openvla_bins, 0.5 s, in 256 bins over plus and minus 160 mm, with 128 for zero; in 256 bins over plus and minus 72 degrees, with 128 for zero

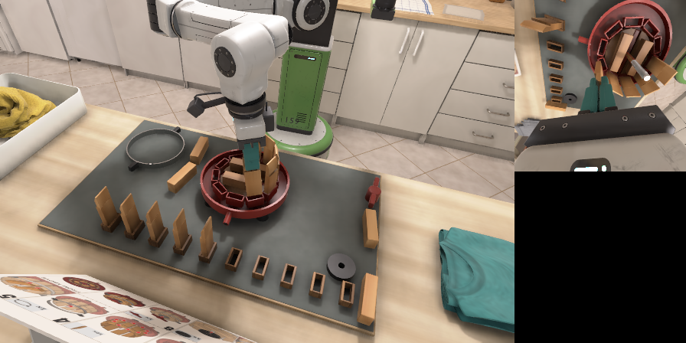R -12 -21 647, 6 71 70, -17 -69 71, 7. Base. Camera 614, 5 -72 -69

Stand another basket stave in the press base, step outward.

128 131 138 128 119 120 0 128 128 128
